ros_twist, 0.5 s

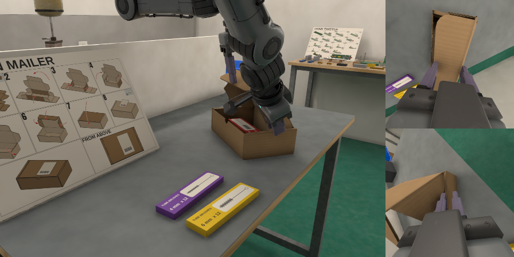R 518 -128 844, 38 52 -77, 31 -85 -42, 16. L 459 0 948, 21 5 -98, 95 22 22, 56. Base. Camera 263 -841 1099, 6 94 -34, 100 -6 1

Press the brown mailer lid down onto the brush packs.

right_twist: {linear: {x: 0.006, y: 0.006, z: -0.031}, angular: {x: 0.01, y: 0.00, z: 0.01}}
right_gripper: {position: 0.016}
left_twist: {linear: {x: -0.011, y: -0.004, z: -0.050}, angular: {x: 0.12, y: -0.51, z: 0.01}}
left_gripper: {position: 0.056}
cmd_vel: {linear: {x: 0.000, y: 0.000}, angular: {z: 0.000}}
